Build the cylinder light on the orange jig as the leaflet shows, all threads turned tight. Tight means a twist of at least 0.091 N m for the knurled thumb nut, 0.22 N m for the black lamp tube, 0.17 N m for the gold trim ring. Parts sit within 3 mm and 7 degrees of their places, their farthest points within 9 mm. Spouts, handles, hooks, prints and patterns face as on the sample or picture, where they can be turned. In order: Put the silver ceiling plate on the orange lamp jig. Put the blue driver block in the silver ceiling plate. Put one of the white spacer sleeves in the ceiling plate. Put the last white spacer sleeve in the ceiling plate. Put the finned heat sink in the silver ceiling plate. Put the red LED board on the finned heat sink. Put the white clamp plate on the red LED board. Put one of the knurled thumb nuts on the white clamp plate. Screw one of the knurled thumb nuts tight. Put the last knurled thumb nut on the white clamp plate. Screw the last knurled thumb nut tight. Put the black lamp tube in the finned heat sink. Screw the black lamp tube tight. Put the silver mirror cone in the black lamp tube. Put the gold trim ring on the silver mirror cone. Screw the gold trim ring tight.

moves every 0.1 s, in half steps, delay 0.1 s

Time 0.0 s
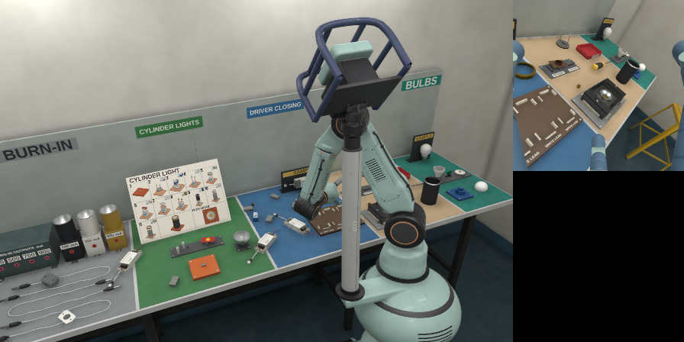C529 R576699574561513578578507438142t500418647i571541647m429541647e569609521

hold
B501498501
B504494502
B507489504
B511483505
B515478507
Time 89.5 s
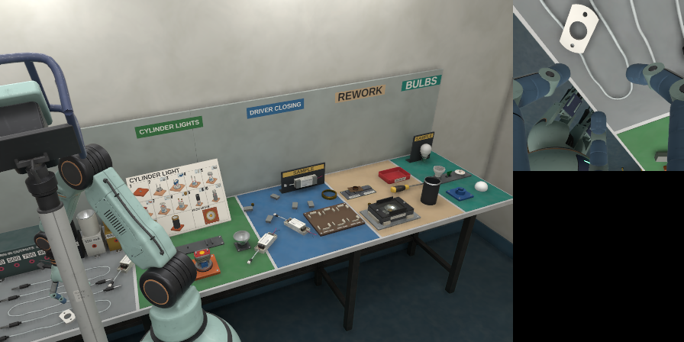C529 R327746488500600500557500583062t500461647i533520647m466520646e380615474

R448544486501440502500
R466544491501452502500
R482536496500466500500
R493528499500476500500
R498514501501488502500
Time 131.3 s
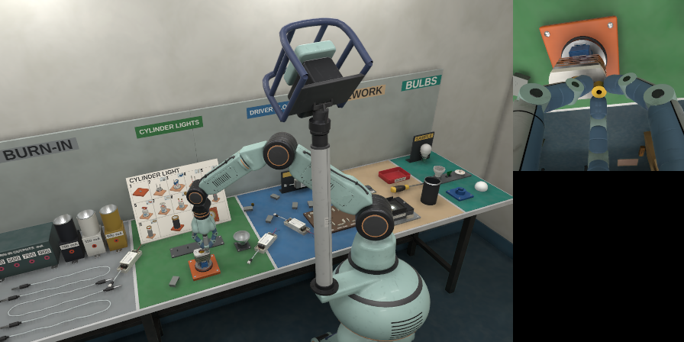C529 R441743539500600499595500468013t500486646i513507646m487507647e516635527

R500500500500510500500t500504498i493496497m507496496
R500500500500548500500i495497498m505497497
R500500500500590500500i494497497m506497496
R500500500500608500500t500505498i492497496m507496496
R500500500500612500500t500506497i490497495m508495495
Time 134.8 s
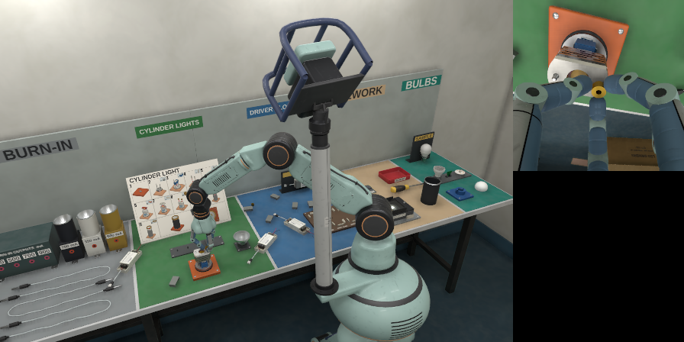C529 R442743539500600499600500501018t500483645i514508646m485508646e516635527

Rt500498500i502502500m498502500
Rt500498501i503502501m498502500
Rt500498501
R502500499500492500500t500498501
R502500499500454500500m499501500
R500500500501412502500
R500500500501390502500
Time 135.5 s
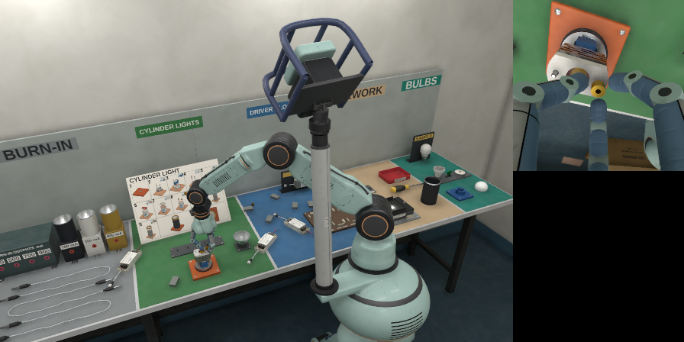C529 R442743539500600499597500526024t500480647i517510647m483510646e516635527

R500500500500388500500
R500500500500388500500
R500500500500388500500
R500500500500390500500
R500500500500388500500
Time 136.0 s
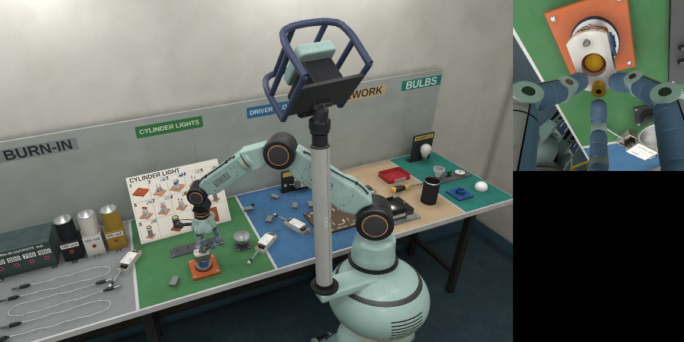C529 R442743539500600499526501597025t500480647i517510647m482510646e516635527

R500500500500388500500
R500500500500388500500
R500500500500388500500
R500500500500390500500
R500500500500388500500
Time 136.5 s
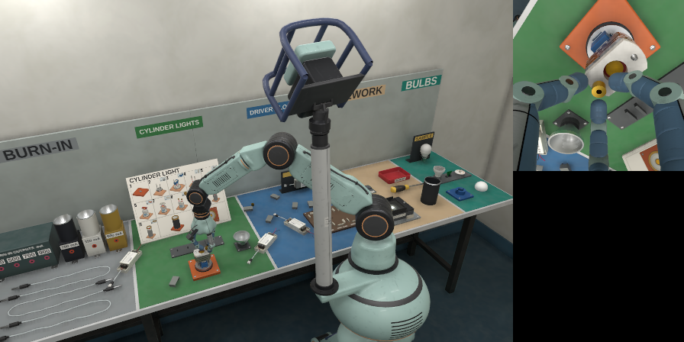C529 R442743539500600499429501571025t500480647i517510647m482510646e516635527

R500500500500386500500
R500500500500388500500
R500500500500388500500
R500500500500388500500
R500500500500390500500
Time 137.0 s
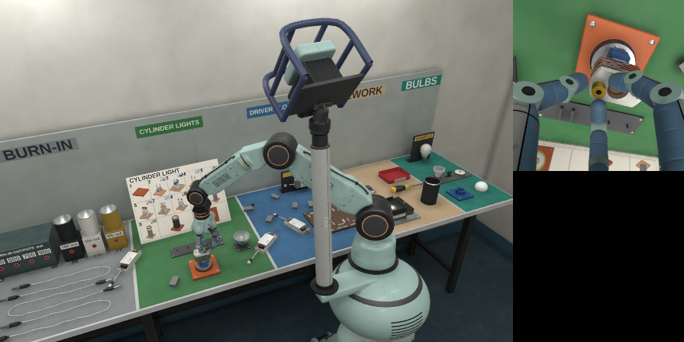C529 R442743539500600499404500473025t500480647i517510647m482510646e516635527

R500500500500386500500
R500500500500388500500
R500500500500386500500
R500500500500386500500
R500500500500388500500
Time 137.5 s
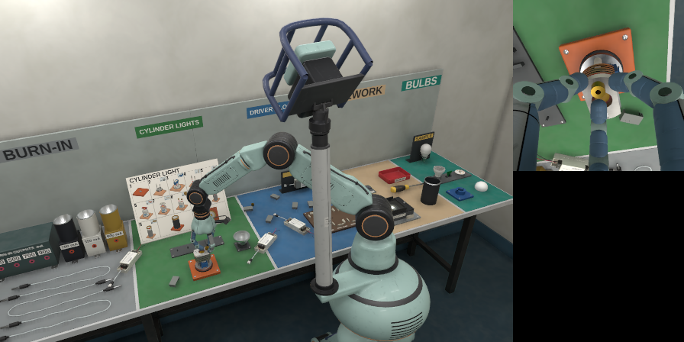C529 R442743539500600499477499403025t500480647i517510647m482510646e516635527

R500500500500388500500
R500500500500388500500
R500500500500386500500t500505500i496497500m503498500
R500500500500390500500
R500500500500396500500t500505500i496497500m503498500
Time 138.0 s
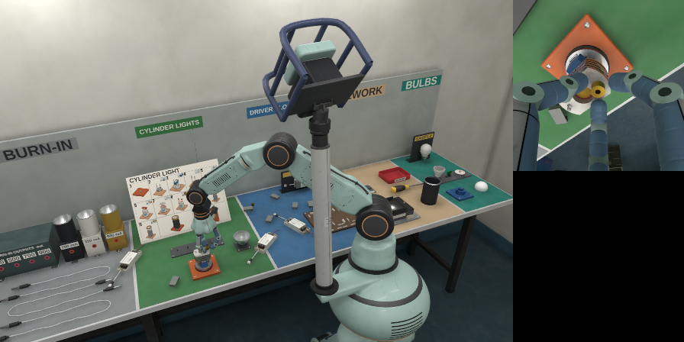C529 R442743539500600499574499432021t500482647i516509647m483510646e516635527

R500500500500436500500t500504500i496498500m504498500
R500500500500474500500t500503500m504498500
Rm504498500
Rt500503498i495497497m503498498
R500500500498510501500t500506497i491495495m506496496
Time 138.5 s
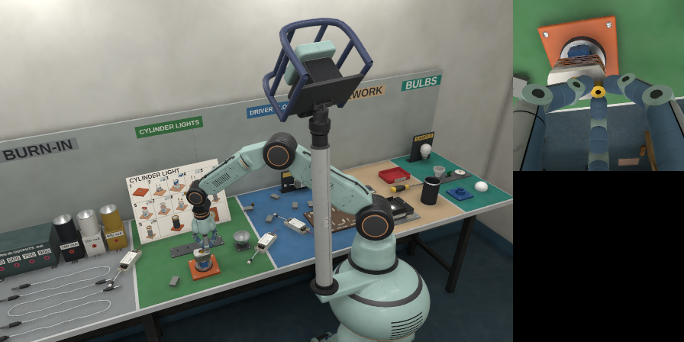C529 R442743539501600499594499466012t500486647i512507647m488507647e516635527

R500502500500548500500i492495495
R500500500500588500500t500506497m506496496
R500500500500606500500t500507496i492495495m507495495
R500500500500612500500t500508496i490494494m508494495
R500500500500612500500t500509495i489493493m510493494
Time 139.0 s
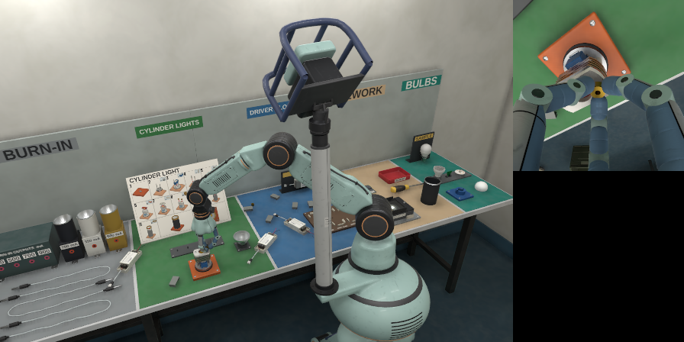C529 R442743539500600499554499416010t500487646i511506646m489507645e516635527

R500498500500614500500
R500498500500610500500
R500500500500612500500
R500500500500612500500
R500498500499612498500
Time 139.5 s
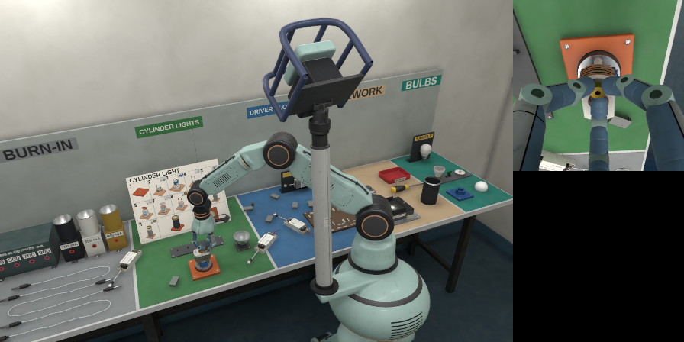C529 R442743539500600499453499412009t500487646i510506645m489507645e516635527

R500498500499612498500
R501500502500614500500
R501500502500612500500
R500498500500612500500
R500500500500610500500
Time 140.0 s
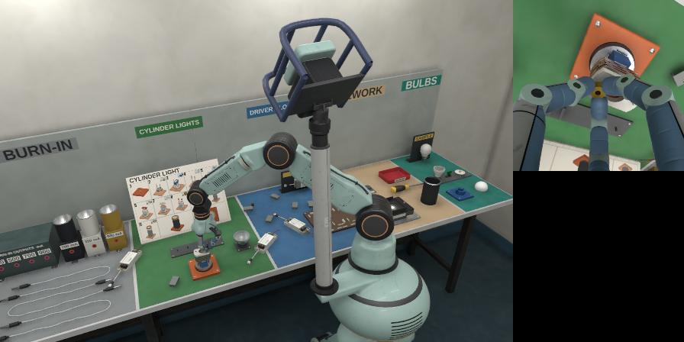C529 R442743539500600499400500498009t500487646i510506645m489507645e516635527

R500500500500612500500
R500498500500614500500m508492495
R500498500500614500500
R500500500500612500500
R501500502500610500500
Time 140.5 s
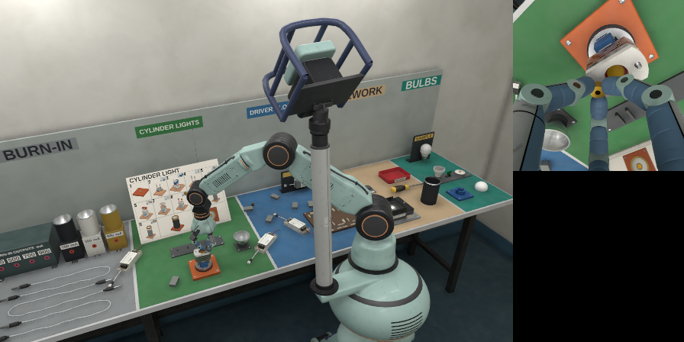C529 R442743539500600499449501586009t500487646i510506645m489507645e516635527

R503498501500612500500
R502498499500612500500
R500500500500612500500
R500500500500612500500
R500498500500612500500
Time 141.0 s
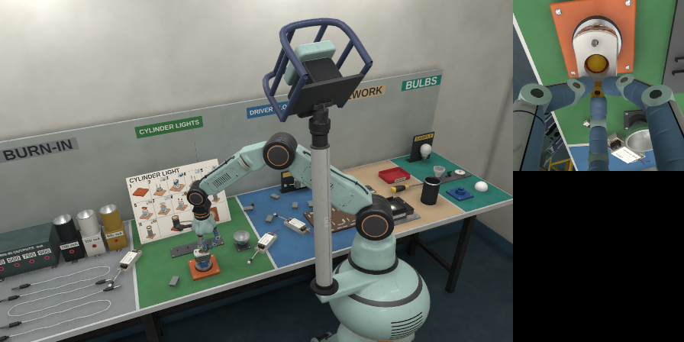C529 R442743539500600499550501587009t500487646i510506645m489506645e516635527

R500498500500612500500
R500498500500612500500
R500500500500604500500t500508497i493495496m507495496
R500500500500564500500t500503499i497498499m502498499
Rt500499500i501501500m499500500
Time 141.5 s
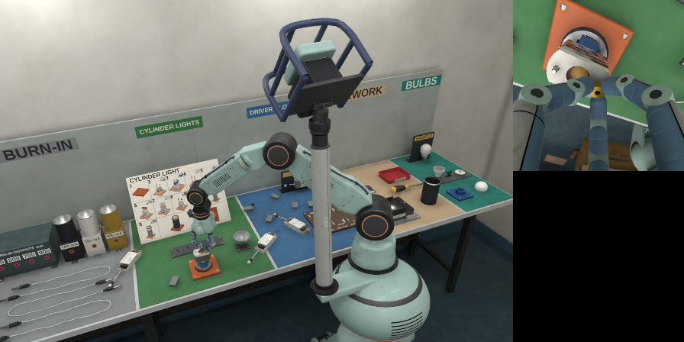C529 R442743539500600499600500506010t500487646i510506645m488507645e516635527

R500498500500504500500t500497500i503502500m497501500
Rt500496500i504502500m496502500
hold
Rt500497500i503502500m499501500
Rt500498500i503502500m499501500
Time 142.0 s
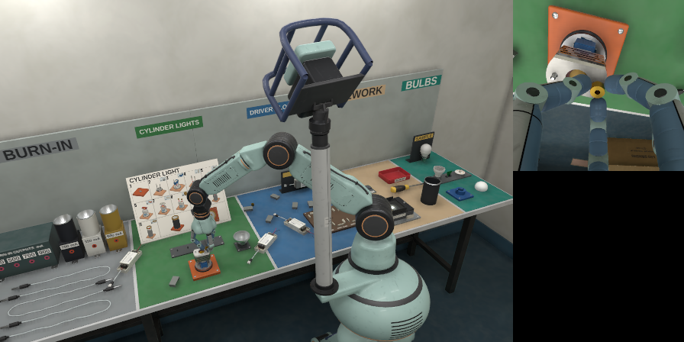C529 R442743539500600499600500501019t500482646i515508646m484509646e516635527

Rt500498500m499501500
R502500499i502501501m498501501
R502500499500492500500t500499500
R500498500500452500500
R500498500500412500500
R500500500500392500500
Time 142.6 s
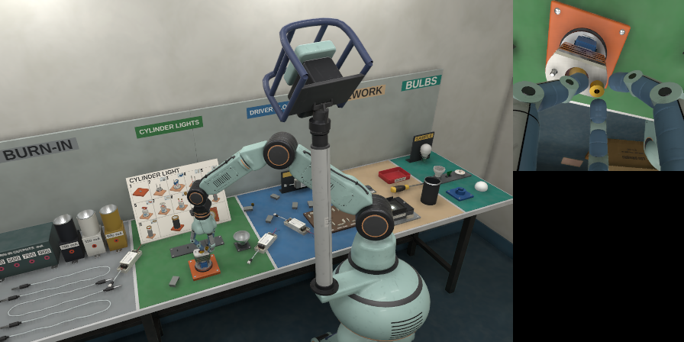C529 R442743539500600499594500535024t500480646i517510647m483510646e516635527

R500500500500388500500
R500500500500390500500
R500500500500388500500
R500500500500388500500
R500500500500388500500
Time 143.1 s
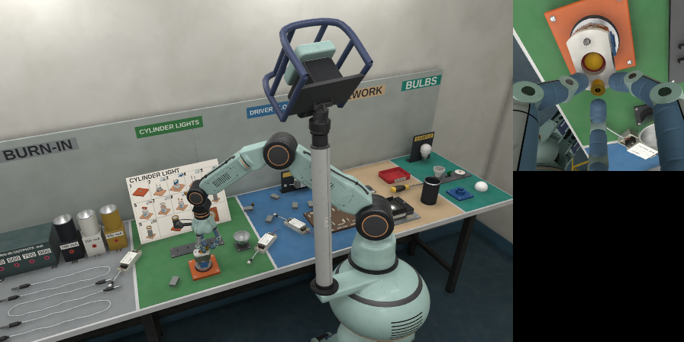C529 R442743539500600499526501597024t500480646i517510647m483510646e516635527

R500500500500388500500
R500500500498388501500
R500500500498386501500
R500500500500388500500
R500500500500388500500
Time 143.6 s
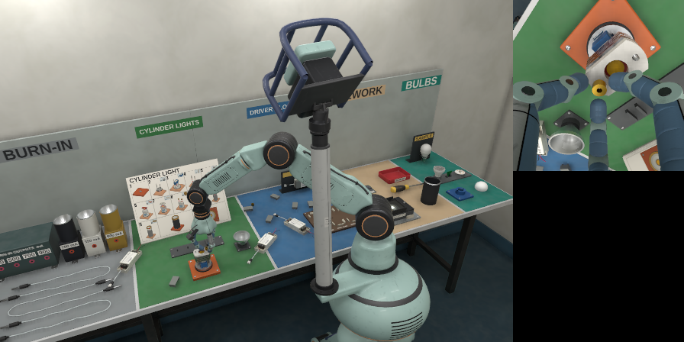C529 R442743539500600499429501570024t500480646i517510647m483510646e516635527

R500500500500388500500
R500500500500386500500
R500500500500388500500
R500500500500390500500
R500500500500386500500
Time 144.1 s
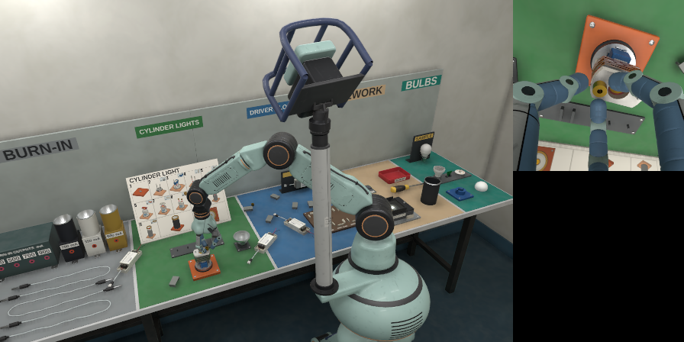C529 R442743539500600499404500472024t500480646i517510647m483510646e516635527

R500500500501388502500
R500500500501386502500
R500500500500390500500
R500500500500390500500
R500500500500388500500
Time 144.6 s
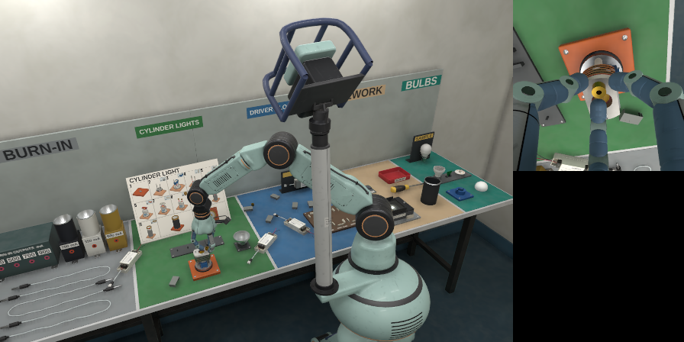C529 R442743539500600499477499403024t500480646i517510647m483510646e516635527

R500500500500388500500
R500500500500386500500
R500500500500390500500t500504500i495497500m504498500
R500502500500388500500
R500502500501394502500t500504500m504498500
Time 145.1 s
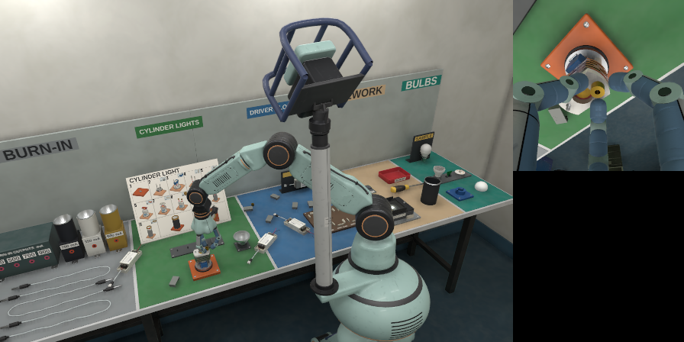C529 R442743539500600499573499432021t500482646i516509647m484509647e516635527

R500502500501436502500t500504500i496498500m504498500
R500500500500476500500t500501500i497499499m502499499
Rt500504498i493496496m506496497
Rt500506497i491494495m509495495
R500500500500508500500t500507497i491495495m509495495
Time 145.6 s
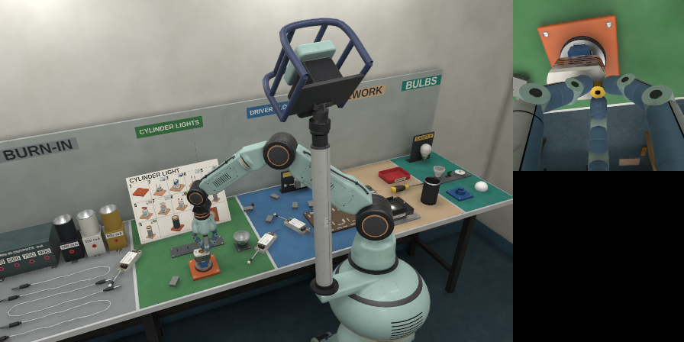C529 R442743539500600499594500466012t500485646i511506646m488507646e516635527

R500500500500548500500m509495495
R500500500500590500500t500506497
R500500500500608500500t500506497i491496495m509494495
R500498500500612500500t500507496i489496494m510492494
R500498500500612500500t500508496i488495493m511491493
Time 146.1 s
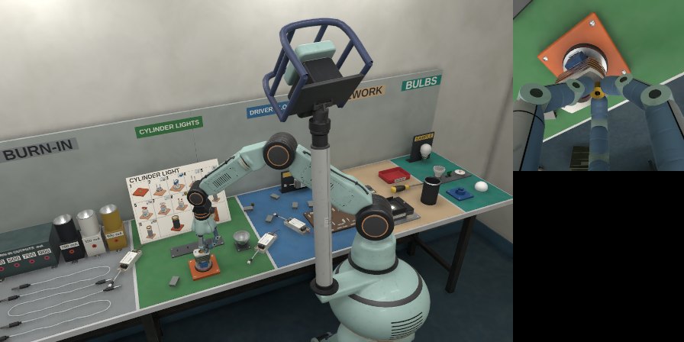C529 R442743539500600499554499416010t500487645i510505646m489508646e516635527

R500500500500614500500t500509495i487495492m512491492
R500500500500614500500i487495493
R500500500500612500500
R500498500499614498500t500508496
R500498500499610498500
